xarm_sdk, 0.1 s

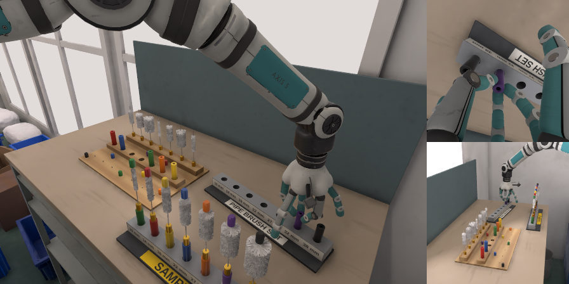R 734 -210 80, 4 -3 -100, 28 96 -2, 12, tips 0 -14 146, 89 -29 145, 9 12 146, -7 10 146, -89 -29 145. Base. Camera 288 -454 517, 52 71 -47, 81 -58 2
arm.set_servo_cartesian([733.7, -210.4, 80.4, -178.9, 2.9, 164.1])
arm.set_gripper_position(63)
arm.move_thumb(0.0, -13.9, 146.4)
arm.move_index(89.2, -29.2, 144.9)
arm.move_middle(8.8, 12.2, 146.4)
arm.move_ring(-7.4, 10.3, 146.2)
arm.move_little(-89.4, -29.1, 145.0)
base.move(0.0, 0.0, 0.0)

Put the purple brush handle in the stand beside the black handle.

arm.set_servo_cartesian([733.5, -210.1, 80.2, -178.9, 2.8, 164.1])
arm.set_gripper_position(67)
arm.move_thumb(0.0, -14.8, 146.4)
arm.move_index(89.6, -29.2, 145.0)
arm.move_middle(8.6, 13.2, 146.3)
arm.move_ring(-8.4, 10.3, 146.3)
arm.move_little(-90.0, -29.1, 144.9)
